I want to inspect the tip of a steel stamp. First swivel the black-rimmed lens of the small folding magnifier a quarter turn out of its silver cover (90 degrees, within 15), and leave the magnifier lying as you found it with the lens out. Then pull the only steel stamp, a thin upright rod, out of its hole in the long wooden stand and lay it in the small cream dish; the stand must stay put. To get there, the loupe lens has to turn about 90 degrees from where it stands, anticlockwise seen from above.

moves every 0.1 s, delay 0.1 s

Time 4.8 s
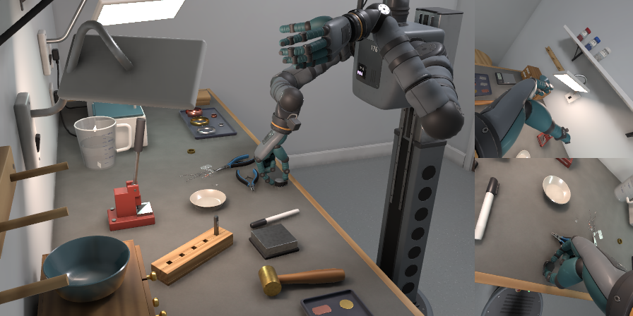C524 R526649548535594502406535495013t514526625i515565625m506544575r490540566l478539559e535603617 L522544496401514509508490599096t515512623i521394624m504394625r487393622l472396602e603584485

hold
hold
R502505502t502505499
Rt501508499i500496500
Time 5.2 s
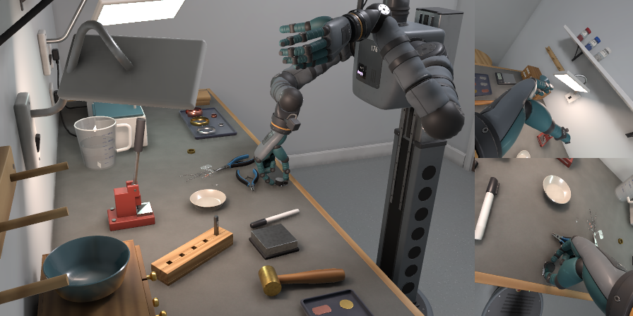C524 R526649548535594502407535494014t514525625i515565625m506544575r490540566l478539559e535603617 L522544496401514509508490599096t515512623i521394624m504394625r487393622l472396602e603584485

R502505502500500500500
R502505502500500499500t501506500i500496500
R501506502501500498500t501506500i500501500
R501506502501500498500t501504499i500497499m500500499
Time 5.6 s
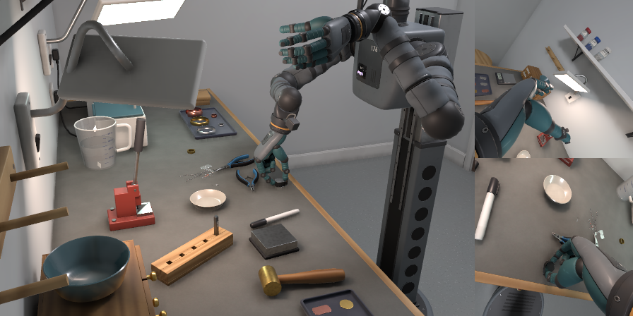C524 R525649548537593502407538494012t514526625i515563626m506544575r490540566l478539559e535602616 L522544496401515509507490599096t515512623i521394624m504394625r487393622l472396602e603584485

R502505503501500498500m500500498r500500498l500500499
Rt502506499i501496500m500500497l500500498
R502504502500500500500m500500497r500501498
R503504502t501506499r500501498l501500498
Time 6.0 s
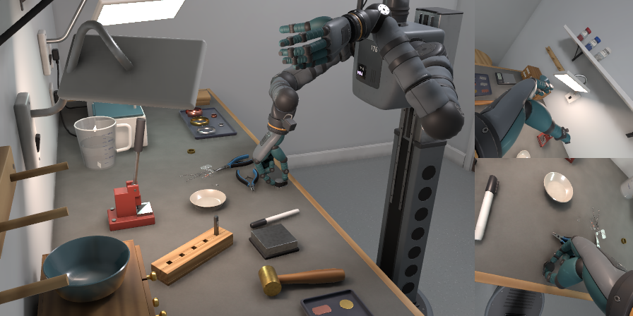C524 R525649548539592502408539495011t514526625i516561625m506544572r490540564l478539558e535602616 L522544496401515509507490599096t515512623i521394624m504394625r487393622l472396602e603584485

hold
hold
R503505501501496500500
R503504500501491500500
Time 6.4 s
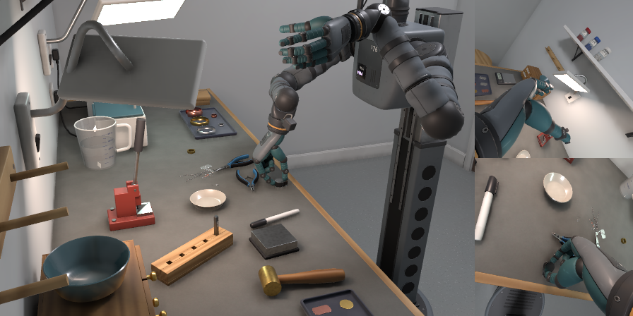C524 R525649548539592504408539491011t515526625i516561626m506544571r490541563l479539557e535602616 L522544496401514509508490599096t515512623i521394624m504394625r487393622l472396602e603584485

R504504498500486500500
R504504497500482500500
R504504497500480500500
R504504497500480500500
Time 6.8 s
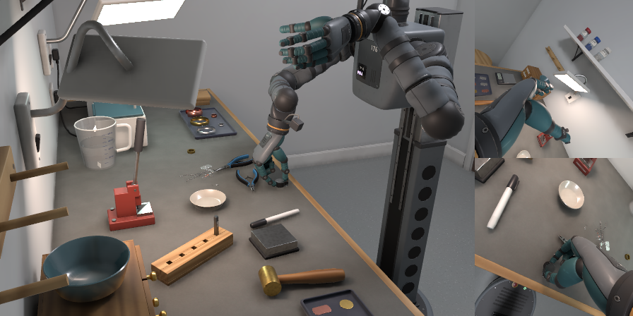C524 R526649547537592514414539467011t515526625i516561626m506544571r490541563l479539557e534601616 L522544496401514509507490599096t515512623i521394624m504394625r487393622l472396602e603584485

R505504498500480500500
R505504498500480500500
R505504498500480500500
R505504498500480500500e499496499
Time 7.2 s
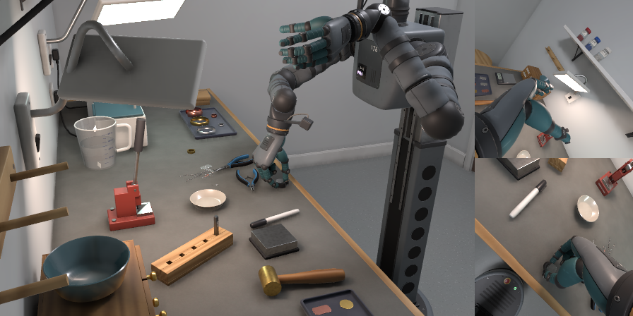C524 R527649545533592523426540446011t515526625i516561626m506544571r490541563l479539557e534600615 L522544496401514509507490599096t515512623i521394624m504394625r487393622l472396602e603584485

R505504499500480501500e499496499
R505504499500480501500e500498499
R506504500500480500500m500500499
R506504500500480500500
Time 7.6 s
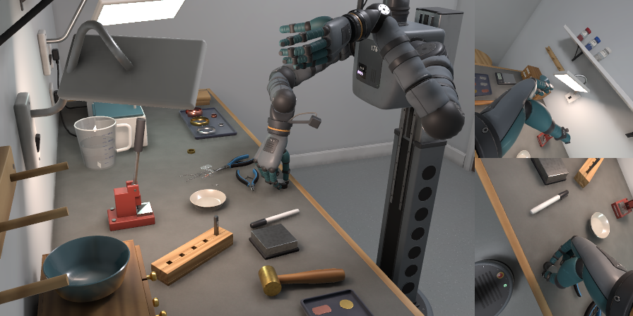C524 R528649544524592532445540427010t515527625i516561626m506544571r490541563l479539557e533598614 L522544496401514509508490599096t515512623i521394624m504394625r487393622l472396602e603584485

R505504500499481500500
R505504501499481500500
R506504501500480500500e498494499
R506504501500480501500e496489498
